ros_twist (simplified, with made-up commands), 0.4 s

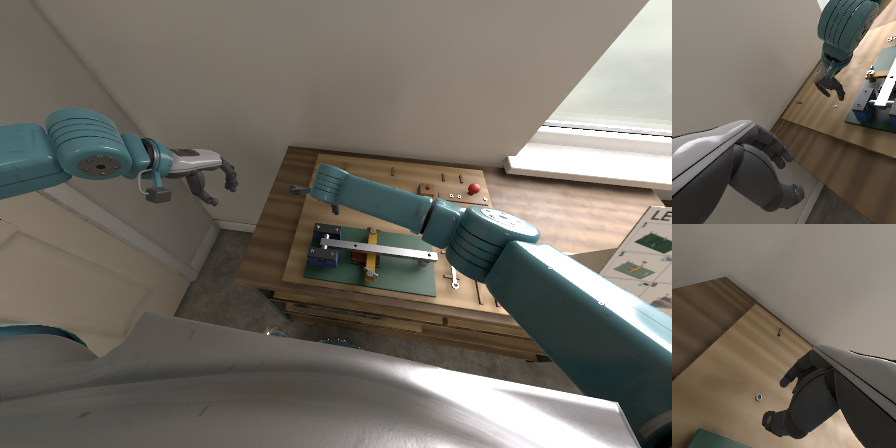R 528 66 63, 0 0 -100, 98 -22 0, 25, tips 15 19 124, 15 74 126, 6 44 74. L 411 320 199, 0 0 -100, -94 34 0, 33, tips 15 -23 124, 23 -70 126, 7 -71 126. Base. Camera 130 12 588, 53 9 -85, 17 -99 0

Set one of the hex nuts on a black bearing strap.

right_twist: {linear: {x: 0.002, y: -0.003, z: 0.003}, angular: {x: 0.00, y: 0.00, z: 0.00}}
right_gripper: {position: 0.033}
right_thumb: {thumb_x: -0.002, thumb_y: -0.017, thumb_z: 0.002}
right_index: {index_x: -0.002, index_y: 0.024, index_z: 0.003}
right_middle: {middle_x: 0.000, middle_y: 0.000, middle_z: 0.000}
left_twist: {linear: {x: 0.000, y: 0.000, z: 0.000}, angular: {x: 0.00, y: 0.00, z: 0.00}}
left_gripper: {position: 0.033}
left_thumb: {thumb_x: 0.000, thumb_y: 0.000, thumb_z: 0.000}
left_index: {index_x: 0.000, index_y: 0.000, index_z: 0.000}
left_middle: {middle_x: 0.000, middle_y: 0.000, middle_z: 0.000}
cmd_vel: {linear: {x: 0.000, y: 0.000}, angular: {z: 0.000}}
